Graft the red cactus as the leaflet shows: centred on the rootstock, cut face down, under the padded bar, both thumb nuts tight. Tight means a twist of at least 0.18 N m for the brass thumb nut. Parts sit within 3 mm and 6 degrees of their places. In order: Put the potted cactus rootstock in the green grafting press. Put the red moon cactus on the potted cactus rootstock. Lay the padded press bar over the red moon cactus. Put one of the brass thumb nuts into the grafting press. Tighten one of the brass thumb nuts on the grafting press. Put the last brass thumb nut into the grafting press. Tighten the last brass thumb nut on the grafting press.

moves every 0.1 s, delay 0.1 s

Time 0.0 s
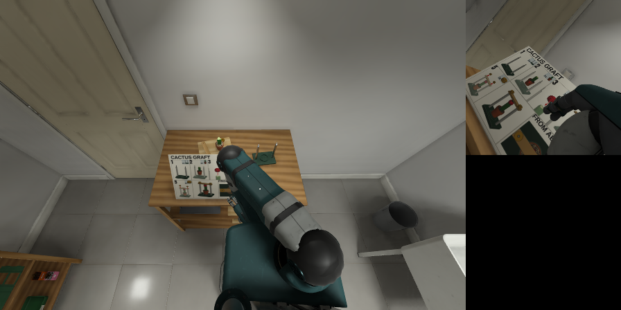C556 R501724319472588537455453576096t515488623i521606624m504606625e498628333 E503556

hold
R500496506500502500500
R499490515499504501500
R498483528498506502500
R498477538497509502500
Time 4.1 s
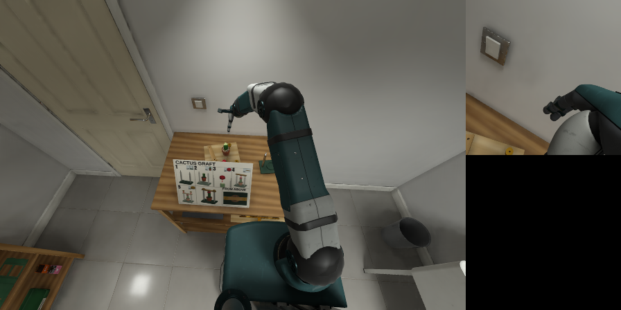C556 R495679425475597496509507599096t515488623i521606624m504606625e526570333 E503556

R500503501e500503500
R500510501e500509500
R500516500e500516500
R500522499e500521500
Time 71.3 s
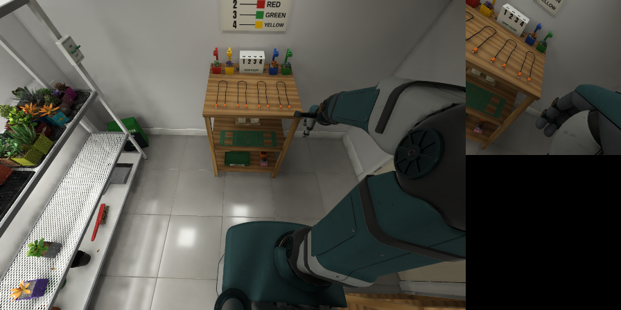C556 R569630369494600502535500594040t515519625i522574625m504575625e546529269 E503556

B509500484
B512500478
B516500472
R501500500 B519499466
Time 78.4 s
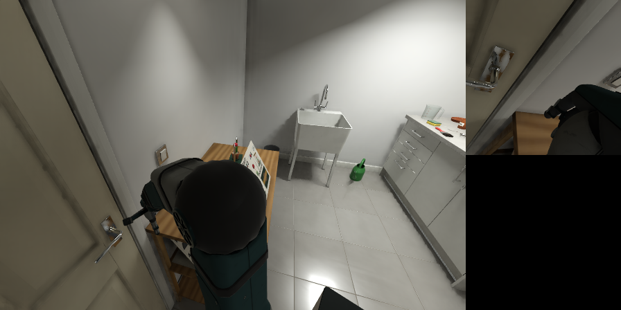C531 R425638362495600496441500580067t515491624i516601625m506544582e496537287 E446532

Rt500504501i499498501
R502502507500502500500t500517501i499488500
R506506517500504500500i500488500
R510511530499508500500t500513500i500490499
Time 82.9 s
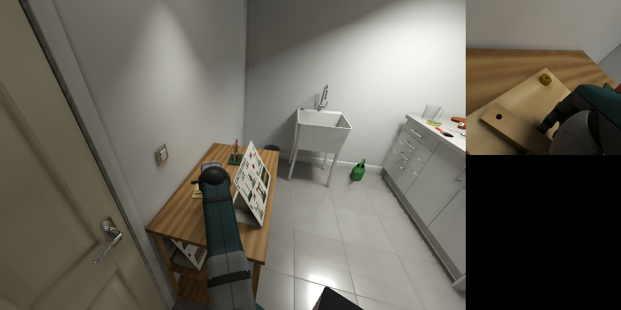C531 R459690460492600499490500600017t516525624i516569625m506543574e485590359 E446532

Rt500498500i500496500
Rt500501500i501498500
Rt500506499i501495499m500500498
Rt501511498i501492498m500500497
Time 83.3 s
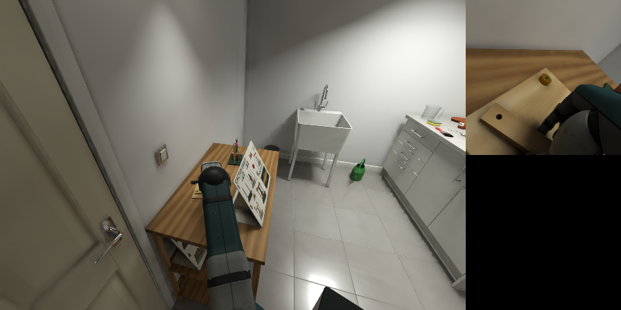C531 R459690460492600499490500600015t515524624i515566626m506543574e485590359 E446532

Ri501491497m500500497
R500498500t501511497i501490497m500500497
R500491500m500500497
R499482496m500500497
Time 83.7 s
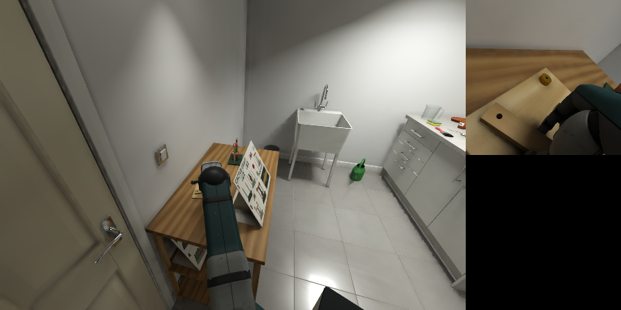C531 R459690460492600499490500600013t515527624i515565625m506544571e485590359 E446532

R496474487t501510498m500500497
R492470477499499501500
R488465468499498501500m500500497
R486463462499497501500
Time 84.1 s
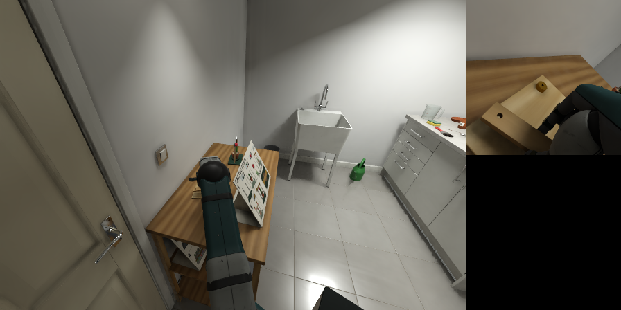C531 R457681455491600499490500599012t515527624i515565625m506544567e484581355 E446532

R486463458499497500500m500500497
R485464457498497500500
R485464457498496500500
R484465458498496500500m500501498
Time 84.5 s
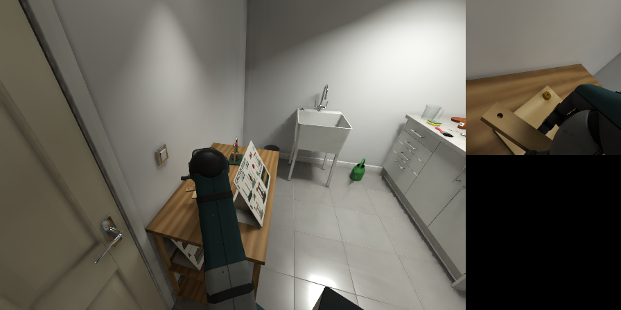C531 R453668441491600499486500599012t516527624i515565625m506544565e484563342 E446532

R484465457498495500500
R483465457498495500500
R483465456498494500500
R483466456498494499500
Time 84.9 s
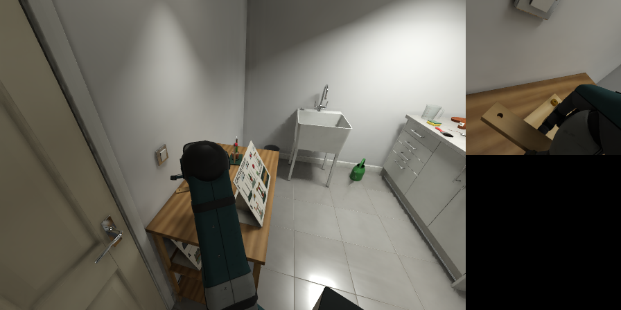C531 R446651421491600496480502598013t516527624i515565625m506545562e485551326 E446532

R483466457498493499500
R482466457498493499500
R482465456499492499500
R482465455499492499500
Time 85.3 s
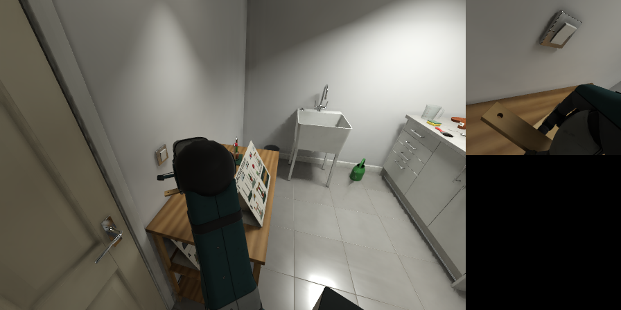C531 R441639406492600494472503596013t516527624i515565625m506545562e488542310 E446532

R482466455499492499500
R482466456499491500500
R481466456500490500500
R482465455501490500500
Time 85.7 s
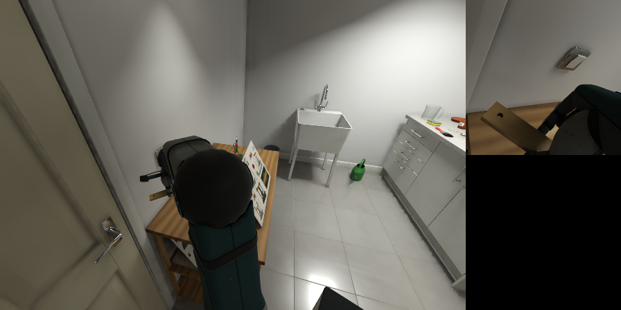C531 R434624386494600493460503591013t516527624i515565625m506545562e494538294 E446532

R482466455501490500500
R483468458501491501500
R485474466501492501500
R489481475501494501500
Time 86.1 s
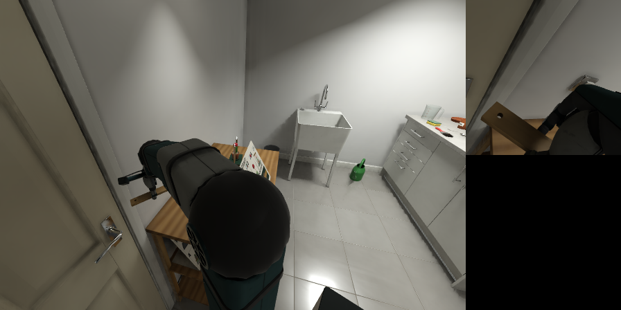C531 R427610369494600495448501585013t516527624i515565625m506545562e501537281 E446532

R493490486
hold
hold
hold
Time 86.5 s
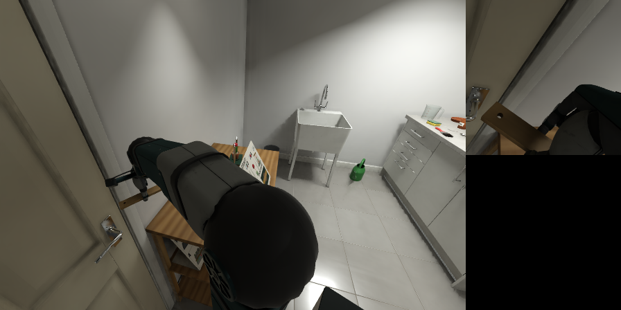C531 R425605362493600496443500582013t516527624i515565625m506545562e505537277 E446532

hold
hold
E510501
E533505
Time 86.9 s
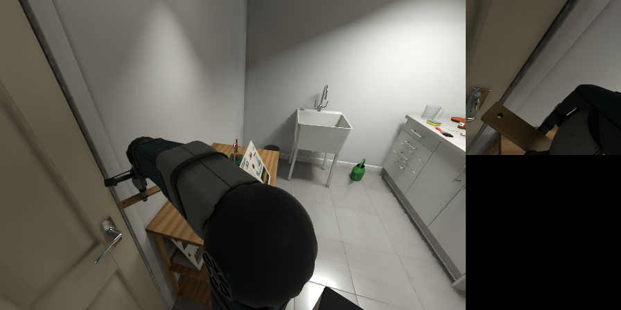C531 R425605362493600496443500582013t516527624i515565625m506545562e505537277 E447532

E565511
E599517
E628521
E647524
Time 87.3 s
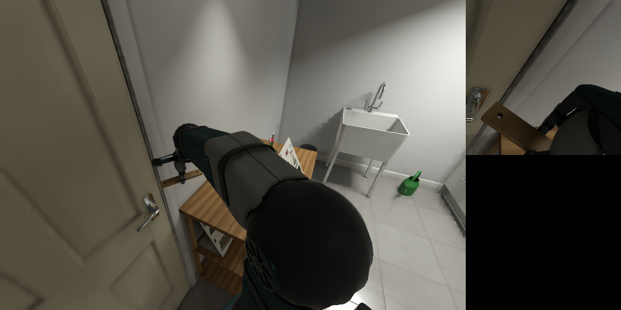C534 R463604378492600497467500594013t516527624i515565625m506545562e517536274 E462534

E653525
E647525
E629522
E601517
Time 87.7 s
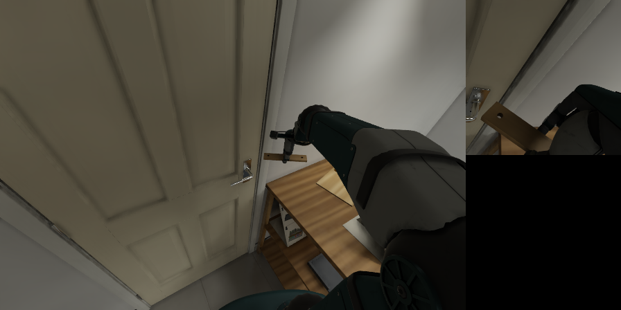C540 R556602372492600502528500596013t516527624i515565625m506545562e540534256 E498540

E564511
hold
hold
hold
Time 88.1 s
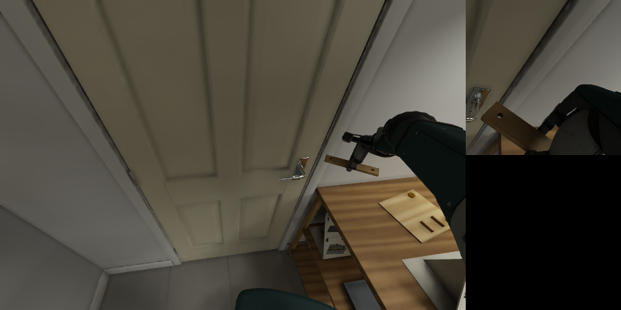C543 R593601351493600505554500584013t516527624i515565625m506545562e545533245 E514543

hold
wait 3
B500500498
B499500494
B499500489
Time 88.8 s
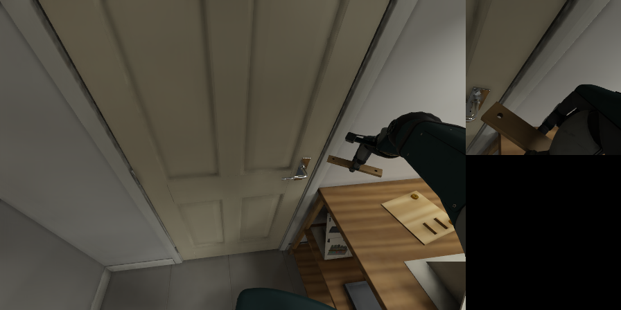C543 R594601350493600505554500584013t516527624i515565625m506545562e545533244 E514543

B498500484
B497500479
B496500474
B496500470
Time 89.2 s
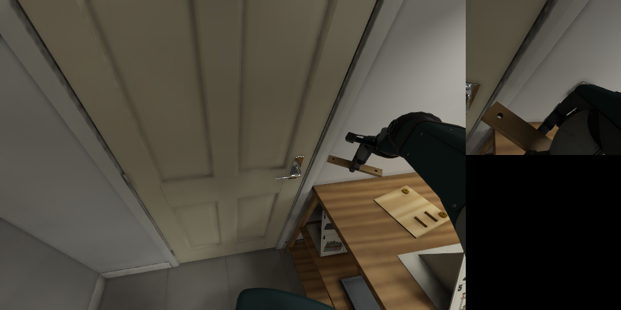C543 R594601350493600505554500584013t516527624i515565625m506545562e545533244 E514543

B495500465
B494500460
B494500456
R501500499 B493500452
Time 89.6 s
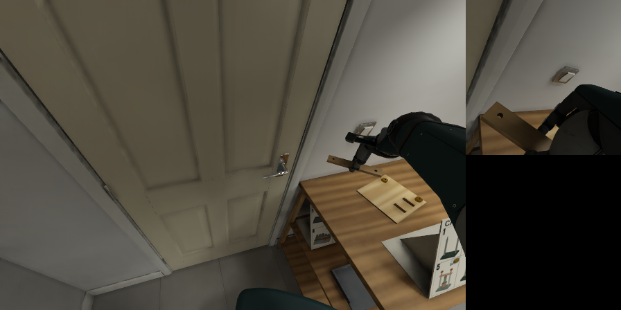C543 R594601350493600505554500584013t516527624i515565625m506545562e545533244 E514543

B492500447
B492500443
B492500439
B491501436
